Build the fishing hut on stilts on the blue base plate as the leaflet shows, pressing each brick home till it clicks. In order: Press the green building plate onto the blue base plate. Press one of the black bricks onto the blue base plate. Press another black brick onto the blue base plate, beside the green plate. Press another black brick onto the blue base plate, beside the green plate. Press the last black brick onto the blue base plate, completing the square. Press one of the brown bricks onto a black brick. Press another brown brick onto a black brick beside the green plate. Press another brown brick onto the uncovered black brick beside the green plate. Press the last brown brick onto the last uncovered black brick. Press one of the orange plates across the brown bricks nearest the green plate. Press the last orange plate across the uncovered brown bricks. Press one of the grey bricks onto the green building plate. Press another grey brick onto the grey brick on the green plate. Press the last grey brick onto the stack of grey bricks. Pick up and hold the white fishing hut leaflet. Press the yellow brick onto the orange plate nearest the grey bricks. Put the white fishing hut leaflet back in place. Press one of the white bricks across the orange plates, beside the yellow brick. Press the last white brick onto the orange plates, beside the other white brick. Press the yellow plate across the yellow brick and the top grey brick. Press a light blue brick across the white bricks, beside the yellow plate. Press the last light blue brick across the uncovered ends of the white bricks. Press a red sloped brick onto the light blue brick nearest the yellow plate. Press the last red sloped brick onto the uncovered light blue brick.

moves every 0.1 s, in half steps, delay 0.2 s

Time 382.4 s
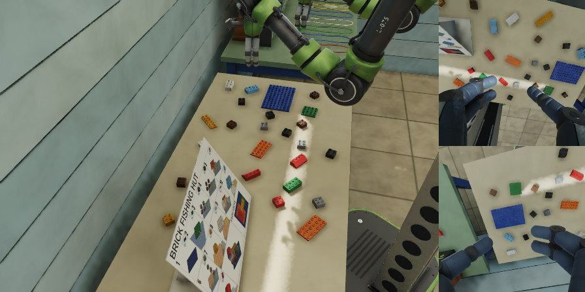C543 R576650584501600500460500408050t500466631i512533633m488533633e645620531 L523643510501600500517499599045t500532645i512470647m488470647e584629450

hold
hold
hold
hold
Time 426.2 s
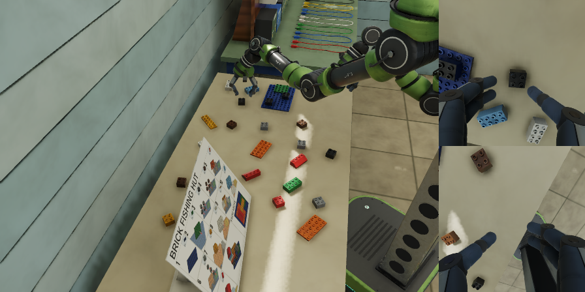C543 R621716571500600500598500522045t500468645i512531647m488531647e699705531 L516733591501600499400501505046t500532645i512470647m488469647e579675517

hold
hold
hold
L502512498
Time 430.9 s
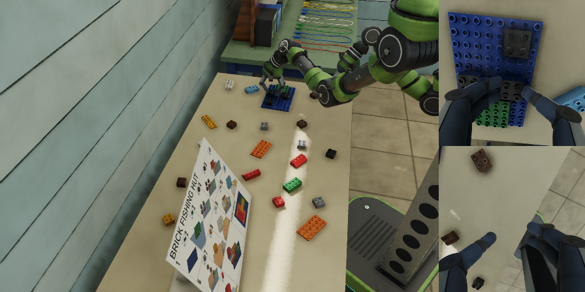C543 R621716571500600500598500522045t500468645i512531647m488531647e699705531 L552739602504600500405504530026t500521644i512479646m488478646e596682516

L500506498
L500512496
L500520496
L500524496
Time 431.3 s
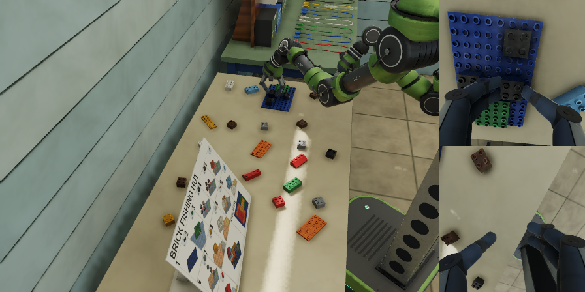C543 R622716571499600500598501522045t500468645i512531647m488531647e699705531 L552739602504600500405504530026t500521644i512479646m488478646e596682516

L500522498
L500522496
hold
hold
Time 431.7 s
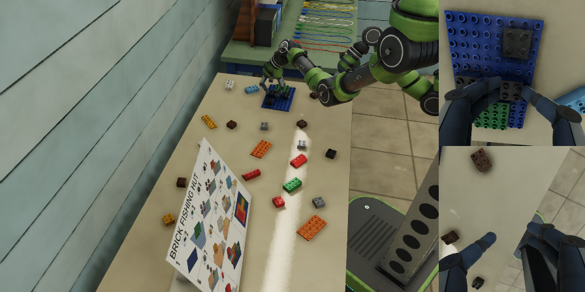C543 R622716571499600500598501522045t500468645i512531647m488531647e698705531 L552740602504600500405504530025t500520644i512478646m488478646e595682516

L500512496t500490497i500510498m500510498
L502502496t500501500i500501500m500501500
L502500496t500502500i500499500m500499500
L500496496t500503500i500498500m500498500
L500480496t500503500i500497500m500497500
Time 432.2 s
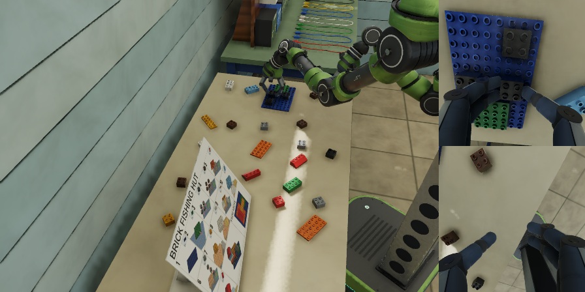C543 R621716571500600500598500522045t500468645i512531647m488531647e698705532 L552740602504600500405504530029t500522644i512477646m488476647e595682516

L496462490500498500500t500507501i500493500m500493500
L477452464500492500500
L453454431500482500500t500505501
L431468399498472502500t500503501
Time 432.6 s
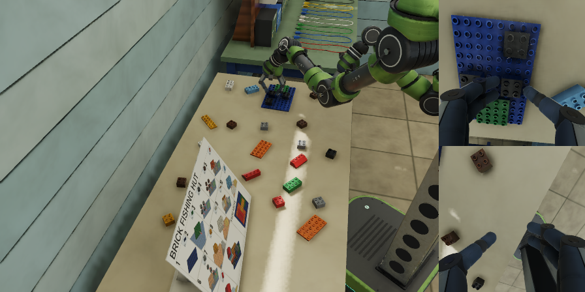C543 R621716571500600500598501522045t500468645i512531647m488531647e699705531 L551735601504600500404504528041t500528644i512471646m488471647e595683515

R498500496 L418482383498466502500t500502501
R494502482500498500500 L414492377498460502500
R489504462500492500500 L412496375498456500500t500501500
R479510430500482500500 L414496375498454500500
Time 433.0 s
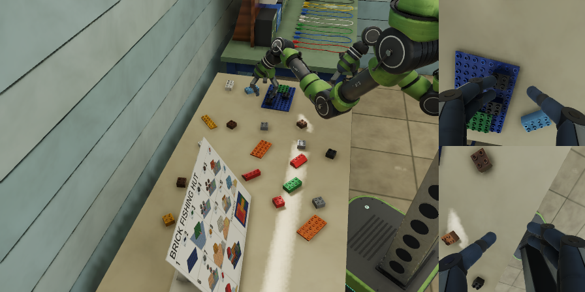C543 R621716570500600500598500522045t500468645i512531647m488531647e699705531 L537731582503600500400503509045t500532645i512469646m488469647e592689504

R469516400500470500500 L414498375498452500500
R460522377500460500500 L414496375498452502500
R456526363500454500500 L412498375496450502500
R454526357500450500500 L412496377496448502500
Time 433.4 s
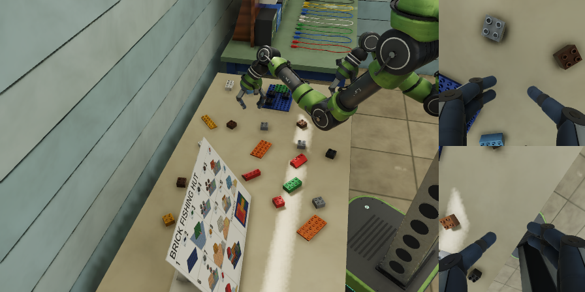C543 R616719555500600500593500537045t500468645i512531647m488531647e701705530 L522730559503600501402503480046t500532645i512469646m488469647e588693495

R454526355498448500500 L414498377498448502500
R454526357498448500500 L414498375498448502500
R454526357498450500500 L414498375498448502500
R456528363498454502500 L414496375498446502500
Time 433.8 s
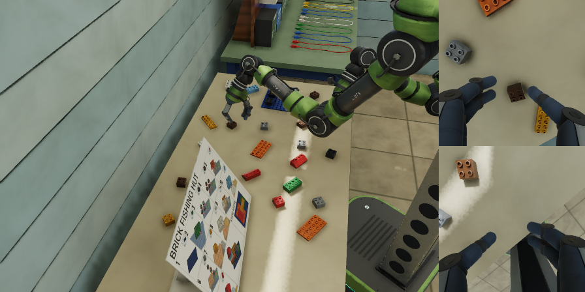C543 R608724529501600501577499564046t500468645i512531647m488531647e698705532 L506730537502600501413502450046t500532645i512469646m488469647e582693489

R458530373498458502500 L414496377498448502500
R466534394498468500500 L414494377498448502500
R475536420498476500500 L414496377498450502500
R487536452 L414494377498450502500
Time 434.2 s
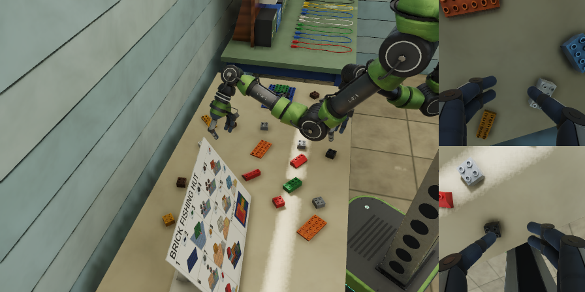C543 R600729507501600502558498582046t500468645i512531647m488531647e690705531 L490730515502600501434502425046t500532645i512469646m488469647e573691484

R496532478 L416496377498452502500
R500520494 L416494377498454502500
R502510500498500502500 L416496377498456502500
L418498383500460502500
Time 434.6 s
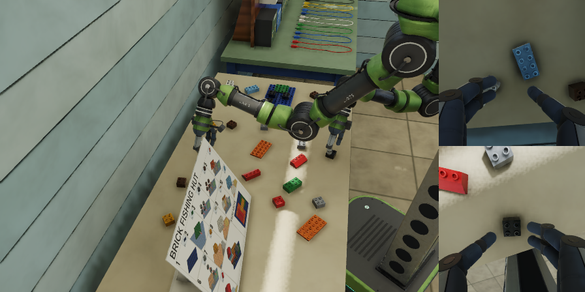C543 R598735500501600501553499585046t500468645i512531647m488531647e688705530 L474730493501600500460501408046t500532645i512469646m488469647e561685478

L424502391500464502500
L439508409500472502500
L453516429498480502500
L473524456498488502500
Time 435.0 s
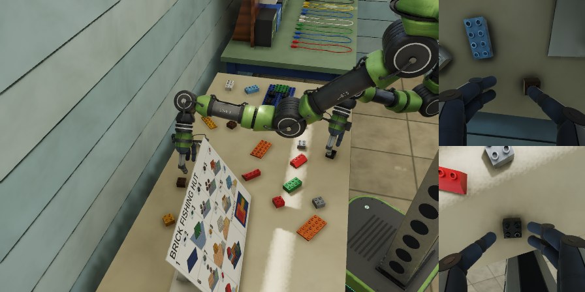C543 R598735500500600500553500585046t500468645i512531647m488531647e689705530 L460730473501600501482501402046t500532645i512469646m488469647e548674472

L490526480
L500518494
hold
hold
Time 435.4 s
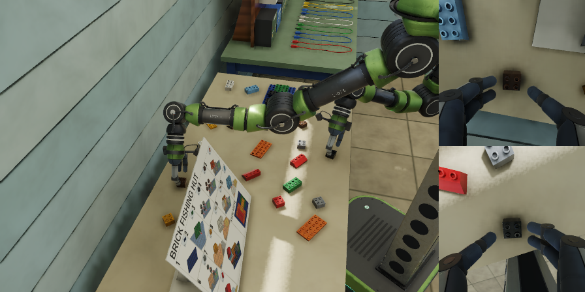C543 R598735500500600500553500585046t500468645i512531647m488531647e689705530 L456735467500600500487500401046t500532645i512469646m488469647e544670470

hold
hold
hold
R504498500 L504496502
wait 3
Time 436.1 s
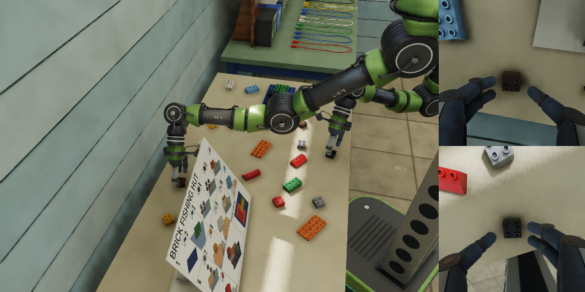C543 R598735500500600500553500585046t500468645i512531647m488531647e689705530 L456735468500600500487500401046t500532645i512469646m488469647e544670470

R502512500500502500500
R502526500500506500500
R502530500
R504524500
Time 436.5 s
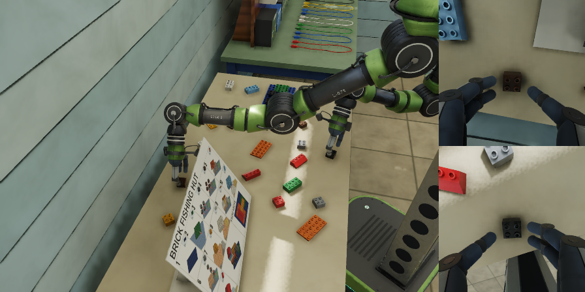C543 R598737500500600500554500584046t500468645i512531647m488531647e690705530 L456735468500600500487500401046t500532645i512469646m488469647e544670470

R502514500
hold
hold
hold
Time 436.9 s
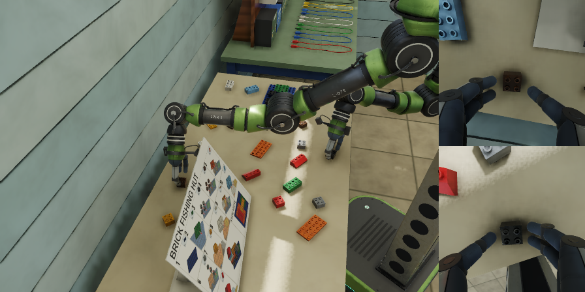C543 R598741501500600500556500583046t500468645i512531647m488531647e691705530 L456735468500600500487500401046t500532645i512469646m488469647e544670470

Rt500504500i500496500m500496500
Rt500512500i500488500m500488500
Rt500512500m500488500
Rt500506499i500495499m500495499
Rt500513495i500489496m500490496
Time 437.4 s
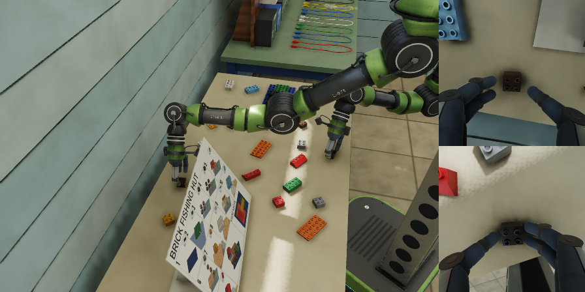C543 R598741501500600500555500583029t500477646i512523647m488523647e691705530 L456735468500600500487500401046t500532645i512469646m488469647e544670470

Rt500521491i500484494m500484494
R502496500
R502484500i500483494m500483494
R500468504t500520492i500482494
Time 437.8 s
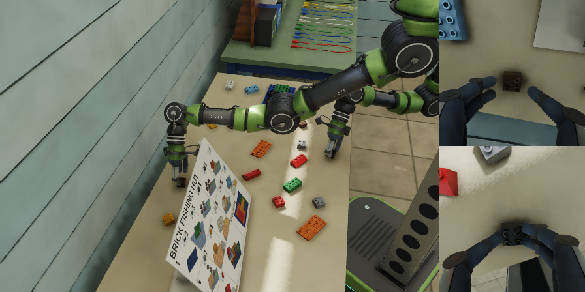C543 R598741501500600500555500583026t500479644i512522646m488522646e691705530 L456735468500600500487500401046t500532645i512469646m488469647e544670470

R488458530500498500500
R475456564500496500500
R459466599502492500500m500482494
R450478617502490500500
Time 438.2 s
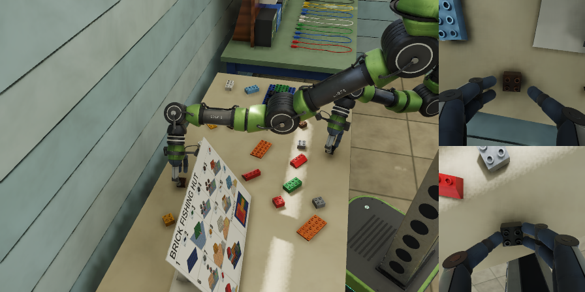C543 R596734505500600500555500584025t500479644i512522646m488522646e688705530 L457735468500600500487500401046t500532645i512469646m488469647e544670470

R446490627502488498500
R446494629502486498500
R446496631504486498500
R444496631504486500500
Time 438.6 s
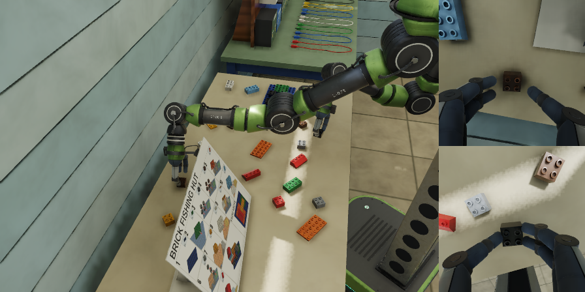C543 R586732527501600501549499587025t500479644i512522646m488522646e677703534 L456735468500600500487500401046t500532645i512469646m488469647e544670470

R444498631504486500500
R444496629504486500500
R446496629504486500500
R446496629504486500500
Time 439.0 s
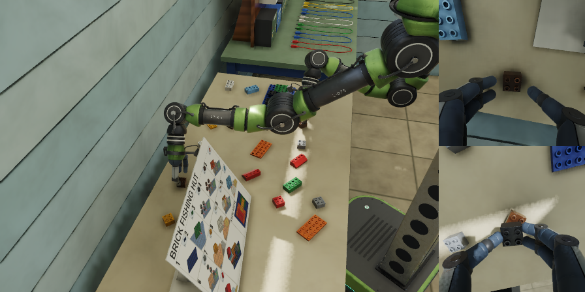C543 R576732551501600502541497591025t500479644i512522646m488522646e663698542 L456735468500600500487500401046t500532645i512469646m488469647e544670470

R450500623502488500500
R454504611502490500500
R463514589502492500500
R473520566502494500500
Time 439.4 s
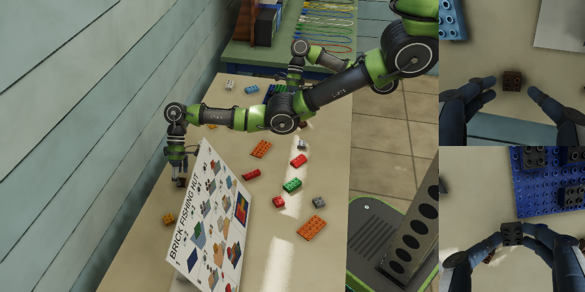C543 R566732573502600504534496594025t500479644i512522646m488522646e650689553 L456735468500600500487500401046t500532645i512469646m488469647e544670470

R487526538
R494524518
R502516504
R502506500
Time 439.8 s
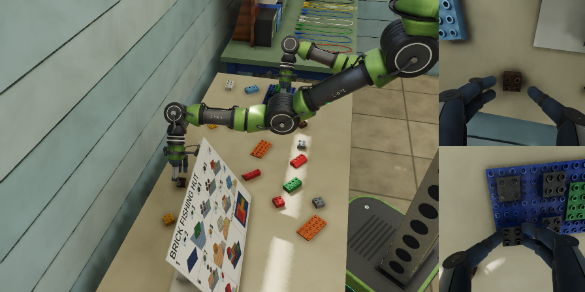C543 R562736582502600504531495595025t500479644i512522646m488522646e645684558 L456735468500600500487500401046t500532645i512469646m488469647e544670470

hold
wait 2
R502500500500498502500
R502504500498498502500
R502506500
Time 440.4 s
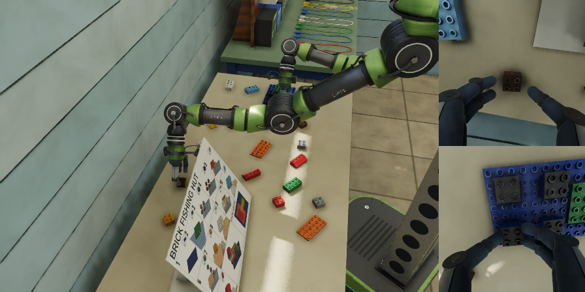C543 R562737582502600505531495595025t500479644i512522646m488522646e645684558 L456735468500600500487500401046t500532645i512469646m488469647e544670470

R502506498
R504502498
R506502500
R506500502
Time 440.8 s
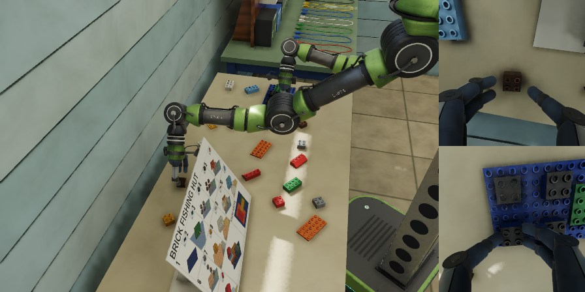C543 R562739582501600504530496595025t500479644i512522646m488522646e645684558 L456735468500600500487500401046t500532645i512469646m488469647e544670470

R504500504
R502500504
R500500504
R498500500
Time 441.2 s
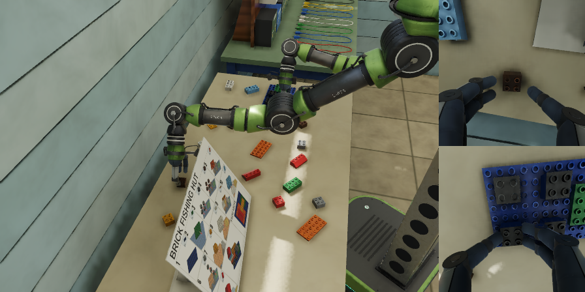C543 R562739582501600504530496595025t500479644i512522646m488522646e645684558 L456735468500600500487500401046t500532645i512469646m488469647e544670470

R498500498
R500502496
R504504498
R506512498
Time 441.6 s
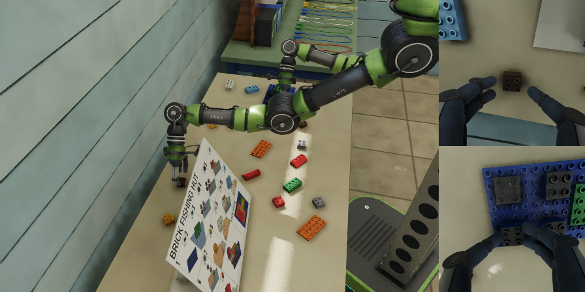C543 R562739582501600504530496595025t500479644i512522646m488522646e645684558 L456735468500600500487500401046t500532645i512469646m488469647e544670470

R506518498
R504522498
R504520498
R504520498
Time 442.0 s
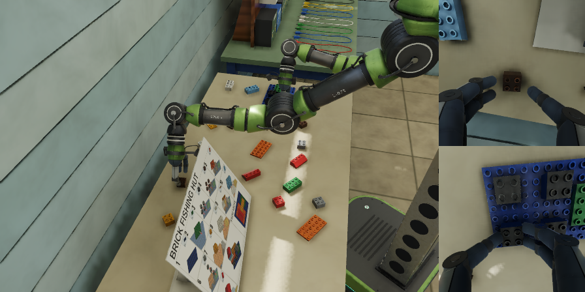C543 R562740582501600504530496595025t500479644i512522646m488522646e645684558 L457735468500600500487500401046t500532645i512469646m488469647e544670470

hold
hold
L500512502500496500500
L502524502500494500500
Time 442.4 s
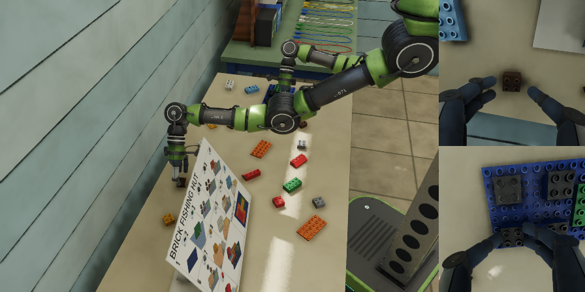C543 R562740582500600504530496595025t500480644i512522646m488522646e645684558 L457735467500600500487500401046t500532645i512469646m488469647e544670470

L502530500
L502524500
hold
hold
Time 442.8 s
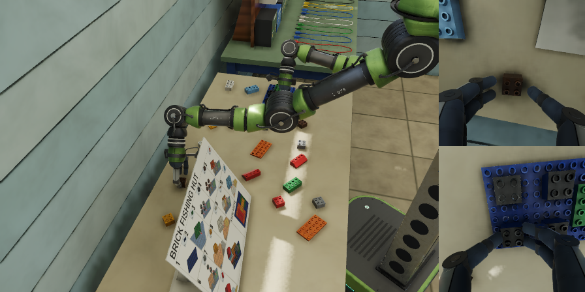C543 R562740582501600504530496595025t500480644i512522646m488522646e644684558 L457739468500600500490500401046t500532645i512469646m488469647e542668471

hold
R506510498t500515495i500487496m500487496 Lt500496500i500504500m500504500
R506500498t500505498i500495499m500495499 Lt500488500i500512500m500512500
R506498500t500499500i500501500m500501500 Lm500512500
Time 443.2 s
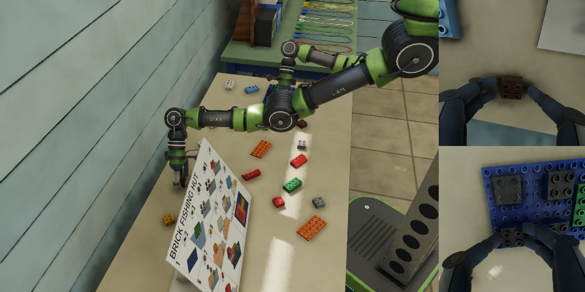C543 R562740582501600504530496595025t500480644i512522646m488522646e645684558 L457740467500600500490500401045t500531645i512470646m488469647e542668471

R504494500t500498500i500502500m500502500 L502498500t500497499i500502499m500503499
R504482498t500497500i500503500m500503500 Lt500490497i500507498m500507498
R508466500500502500500t500497500i500504500m500504500 Lt500482492i500514495m500514495
R526444510500512500500t500493501i500506500m500506500 Lt500478491i500517494m500517494
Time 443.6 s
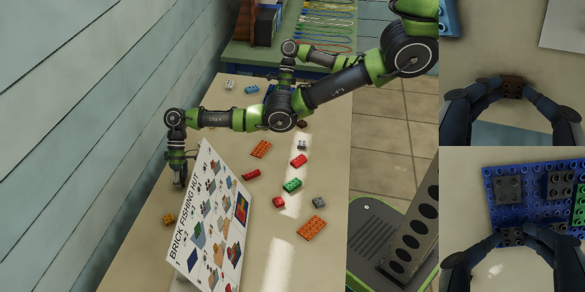C543 R562739582501600504530496595031t500477644i512525646m488525646e645684558 L456741468500600500490500401029t500523645i512477646m488477646e542668470

R552430525498526502500 Li500517494m500517494
R583428541498546502500t500495501 Li500518494m500518494
R605434553498562502500t500497501 L506494500
R613444554496568502500 L506478502
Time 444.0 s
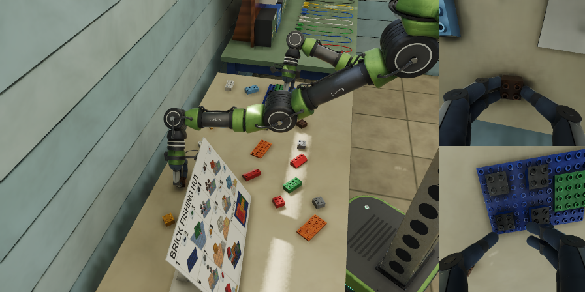C543 R569728586501600503543497590043t500470645i512530646m488530646e651688558 L456741468500600500490500401026t500521644i512478646m488478646e542668470

R609454552496566502500 L508464506
R593464545496556500500 L526452534500508500500
R577472535498542500500 L551452563500518500500
R554480525500528500500 L575464593500530498500
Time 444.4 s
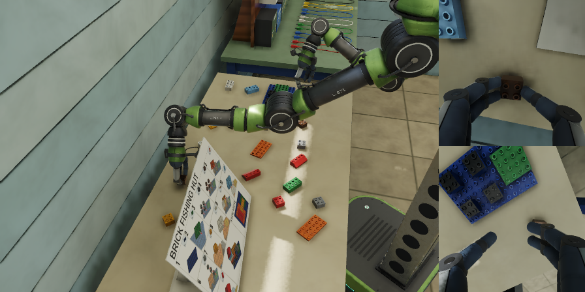C543 R588719595500600501575500566045t500468646i512531646m488531646e665696557 L458736469500600500488500401026t500521644i512478646m488478646e545671471

R538488517500516500500 L588476609500540498500
R520492510500508498500 L592488619500546498500
L594492621500550498500
L594494621500552498500
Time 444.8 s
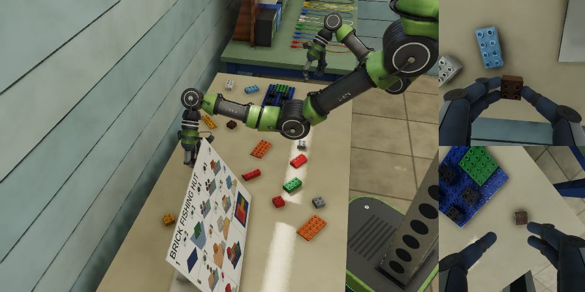C543 R595716599500600500583500556045t500468646i512531646m488531646e669697557 L471731488500600500467500406026t500521644i512478646m488478646e559683477

R502500500500500500500 L594494619500554498500
L594494619502556498500
L594492619502558498500
L594492619502558496500
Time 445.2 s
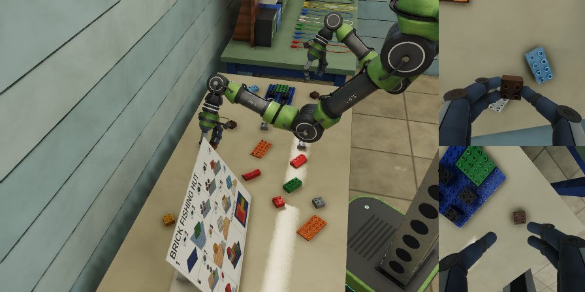C543 R595716599500600500583500555045t500468646i512531646m488531646e669697557 L488730509501600499438500421026t500521644i512478646m488478646e572691482

L592492619502558496500
L592494619502558498500
L592494619502560498500
L592494617502558498500
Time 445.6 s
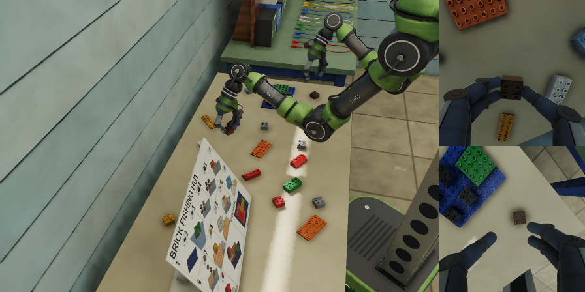C543 R596716599500600500583500556045t500468646i512531646m488531646e669697557 L504729531502600499414502449026t500521644i512478646m488478646e582694486

L592492617502558496500
L592494617502556496500
L592492619504554496500
L592492619504552498500
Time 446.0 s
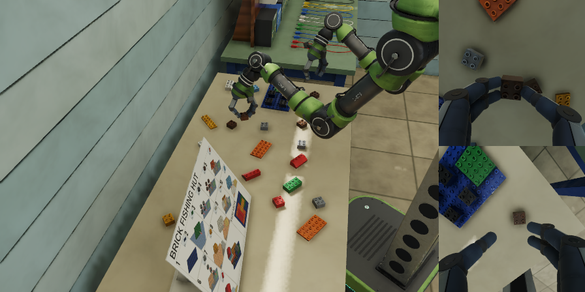C543 R596716599500600500583500556045t500468646i512531646m488531646e669697557 L520728552504600498402503483026t500521644i512478646m488478646e588694492

L592492619504550498500
L588496613502546498500
L581500603502540498500t500481493
L569508585502532498500
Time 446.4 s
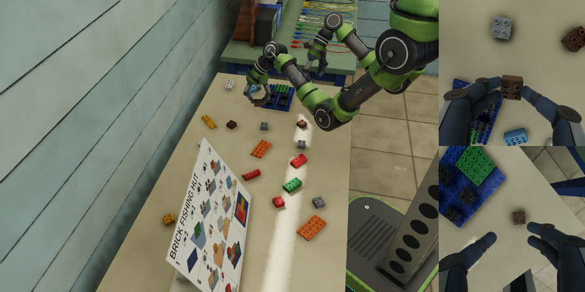C543 R596716599500600500583500556045t500468646i512531646m488531646e669697557 L536727574504600498401505514026t500521644i512478646m488478646e593692499

L555518567504522498500
L533526540504512498500
L514528516
L504518502502502500500
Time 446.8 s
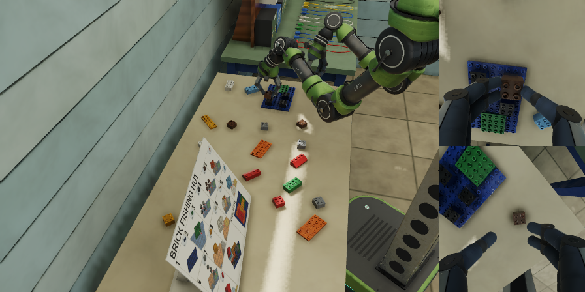C543 R596716599500600500583500556045t500468646i512531646m488531646e669697557 L546730587505600498405505529026t500521644i512478646m488478646e595690505

L500508498
hold
hold
hold
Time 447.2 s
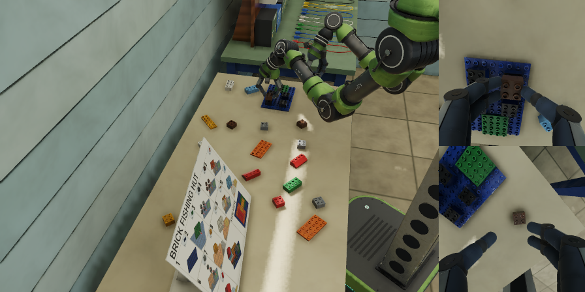C543 R596716599500600500583500556045t500468646i512531646m488531646e669697557 L547732587505600499405505530026t500521644i512478646m488478646e595690505

hold
hold
L500500496
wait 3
L502502500
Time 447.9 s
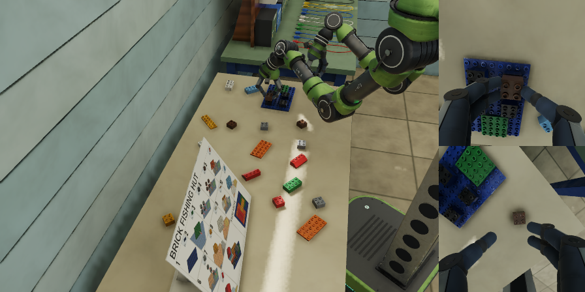C543 R596716599500600500583500556045t500468646i512531646m488531646e669697557 L546733587505600499405505530026t500521644i512478646m488478646e595690504

L504506500500500502500
L506506502
L504506500
hold
L498502500
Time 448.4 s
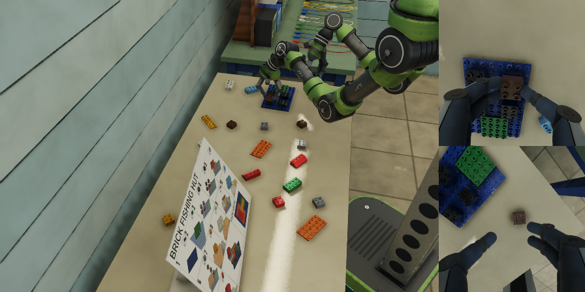C543 R596716599500600500583500556045t500468646i512531646m488531646e669697557 L547734588504600499405505530026t500521644i512478646m488478646e596690504

hold
L496502496
L498502494t500482493m500519493
L500502492
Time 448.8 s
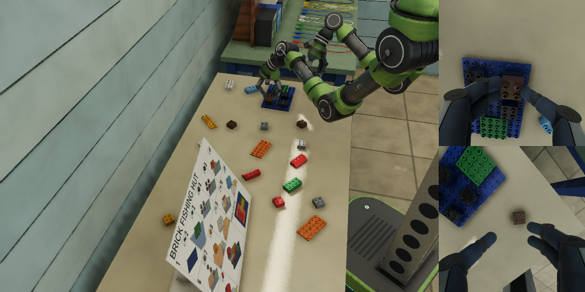C543 R596716599500600500583500556045t500468646i512531646m488531646e669697557 L547734588504600499405505530026t500521644i512478646m488478646e596690505

L504500494
L506502496
L504502498
L502506500
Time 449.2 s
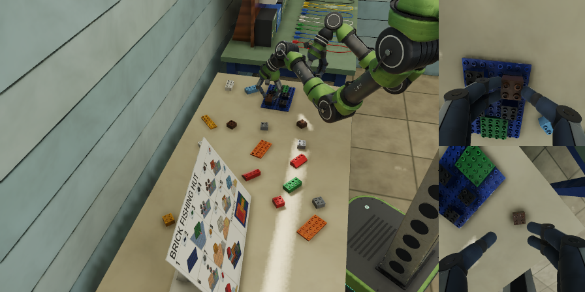C543 R596716599500600500583500556045t500468646i512531646m488531646e669697557 L547734587504600499405504530026t500521644i512478646m488478646e596690504

L500512500
L500518500
L500522500
L500520500
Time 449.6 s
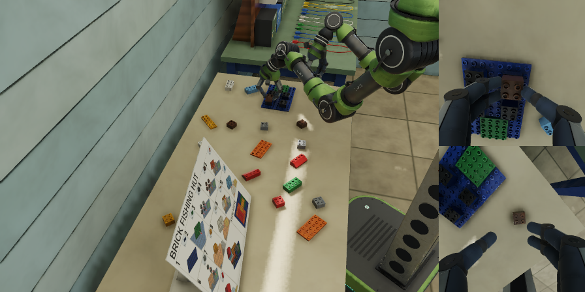C543 R596716599500600500583500556045t500468646i512531646m488531646e669697557 L547735587504600499405504530026t500521644i512478646m488478646e596690504

L500520498
L500520498t500480492m500517494
hold
hold
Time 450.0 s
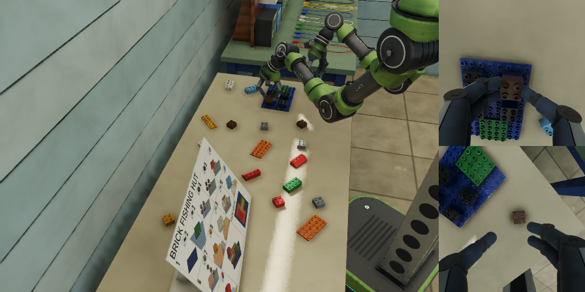C543 R596716599500600500583500556045t500468646i512531646m488531646e669697557 L547735587504600499405504530025t500520643i512478646m488478646e596690504

hold
R512498494500504500500 L502510498t500490497i500509498m500509498
R526498490500508500500 L502500498t500501500i500501500m500501500
R552498479500518500500 L502498498t500502500i500499500m500499500
R574498471500526500500 L502494498t500503500i500498500m500498500
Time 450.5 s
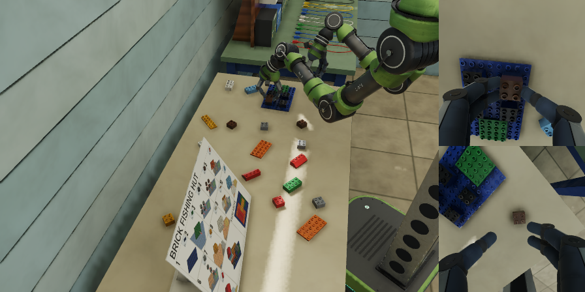C543 R597716598500600500584500554045t500468646i512531646m488531646e671698556 L547735587504600499405504530026t500520643i512477646m488477646e596690504

R589498463500534500500 L502482498t500503500i500497500m500497500
R591498463500536500500 L498464496500496502500t500506501i500495500m500495500
R582498467500532500500 L478450490500480502500t500507501i500495500m500495500
R566498473500524500500 L454444481500462502500t500506502m500496501
